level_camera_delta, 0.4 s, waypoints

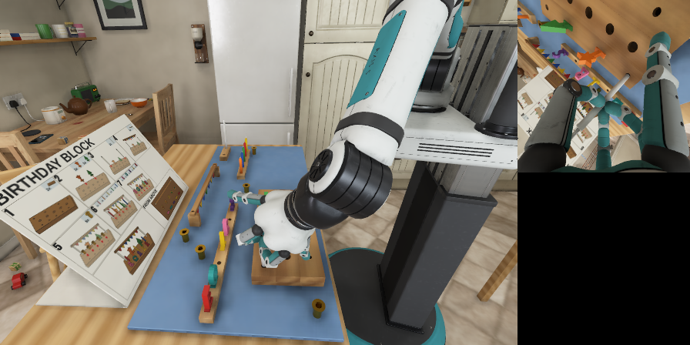R -3 350 345, -40 80 45, -51 21 -83, 5, tips 0 -10 132, 98 -32 142, 6 7 131, -7 10 132, -97 -32 142. Base. Camera 473, -1 51 86, 100 2 0

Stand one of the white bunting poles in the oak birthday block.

R500504501500500500495t499502499i504499496m499500499r504496496l495498496
